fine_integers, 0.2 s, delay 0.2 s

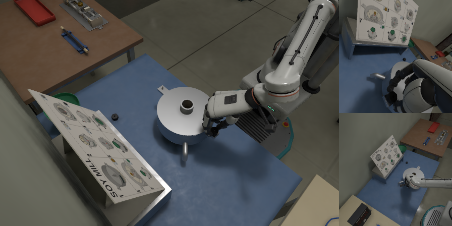R 614 74 163, 0 0 -100, 64 -77 0, 0, tips 3 52 176, 41 82 178, 10 63 99, -14 58 88, -31 58 79. Base. Camera 1032 284 888, -37 -42 -83, -78 62 4
61379,7423,16267,29522,10703,3,0,286,5165,17598,4053,8228,17753,961,6346,9895,-1419,5815,8831,-3093,5796,7900,0,0,0

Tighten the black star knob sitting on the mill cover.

61351,7420,16268,29530,10699,-5,13,1780,6011,17521,3167,7133,17432,961,6338,9810,-1424,5816,8854,-3055,5798,7897,-2,-6,-1
